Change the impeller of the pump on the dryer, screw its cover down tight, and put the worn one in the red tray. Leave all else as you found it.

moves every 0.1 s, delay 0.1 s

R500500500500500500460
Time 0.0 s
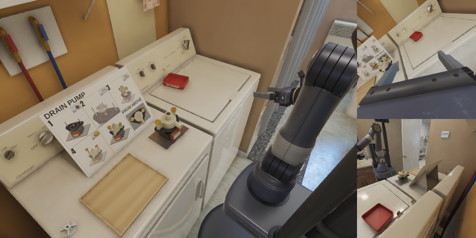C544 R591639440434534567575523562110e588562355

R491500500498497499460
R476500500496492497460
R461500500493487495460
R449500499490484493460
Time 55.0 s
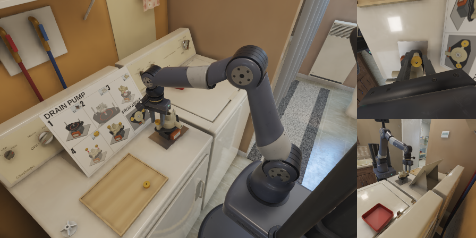C544 R479664417500600500418500558034e548575380

R501499500500555500500
R501499500500555501500
R501499500500555501500
R501499500500552500487
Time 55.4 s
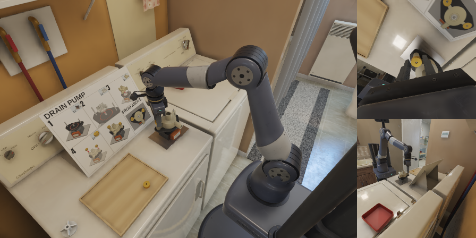C544 R479664417500600500487500599034e548575380

R501500500500533500500
R501500500500507501500
R501499500500479500500
R501499500500456500500
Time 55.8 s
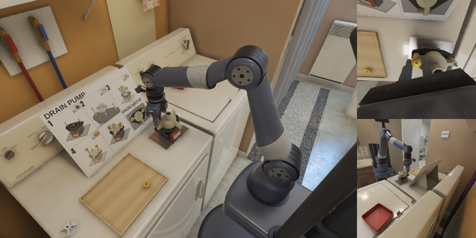C544 R479664417500600500524500597025e548575380

R501499500500446500496
R501499500500445500500
R501499500500444500500
R501499500501445500500
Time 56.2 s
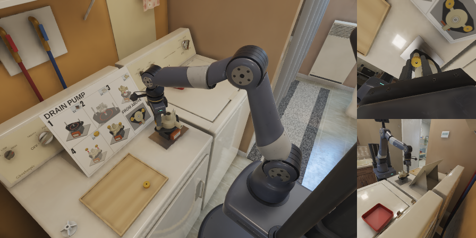C544 R479664417500600500444500583025e548575381

R501499500501445500500
R501499500501444500500
R501499500500444500500
R501499500500444499500
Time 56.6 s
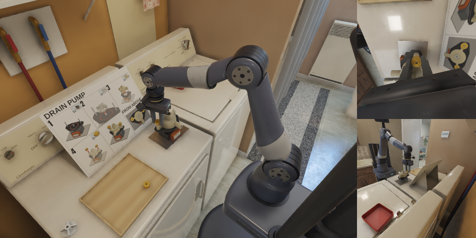C544 R479664417500600500401500514025e549575380

R501499500501445499500
R501499501501444500500
R501499500500444500500
R501499500500444500500
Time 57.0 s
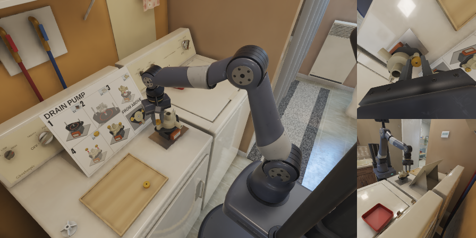C544 R479664417500600500416500445025e549575380

R501499500500445500500
R501499500501444500500
R501499500501445500500
R501499500501444499500
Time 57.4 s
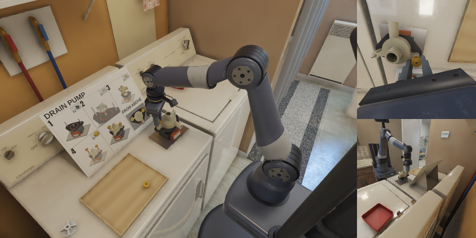C544 R479664417500600500494500400025e549575380

R501499500501444499500
R501499500501445500500
R501499500500445500500
R501499500500444500500
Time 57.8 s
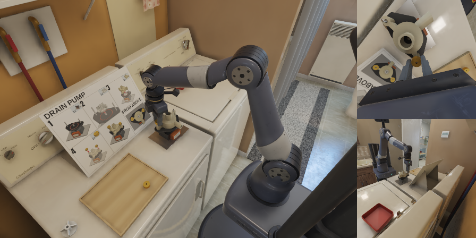C544 R479664417500600500562500422025e548575380

R501499500500444500500
R501499500501445500500
R501499500501445500500
R501499500500445500500
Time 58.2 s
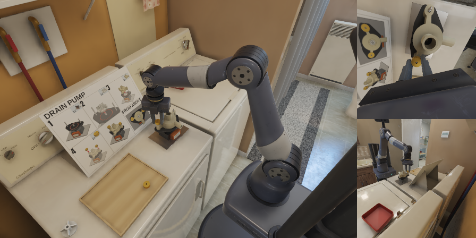C544 R479664417500600500600500504025e549575380

R501499500500444500500
R501499500501448500500
R501499500501467500500
R501499500500489500500
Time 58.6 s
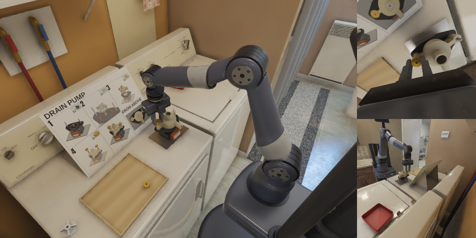C544 R479664417500600500569500573025e549575380

hold
hold
R501499500500501500515
R501499500500506500509
